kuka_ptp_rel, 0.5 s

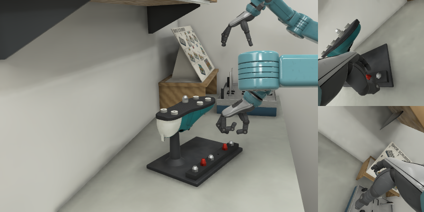R joints 118 41 -72 99 78 -98 55, 532 -196 353, 0 0 -100, 100 0 0, 96, tips 15 -12 123, 21 106 124, 4 106 125. L joints 105 38 -110 130 50 -90 116, 450 157 69, 0 0 -100, -95 -32 0, 13, tips 17 -27 106, 18 -66 107, 7 -43 73. Torso joints 274. Base. Camera 197 1125 470, 47 -84 -28, -88 -48 -5

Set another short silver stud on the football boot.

L: PTP_REL {A1 -1.87, A2 -1.59, A3 -0.18, A4 -2.13, A5 -0.59, A6 -1.06, A7 2.38}
L: GRIP(13.8)
L: SET_thumb({thumb_x -1.0, thumb_y 1.1, thumb_z 0.9})
L: SET_index({index_x -0.6, index_y -3.7, index_z 0.7})
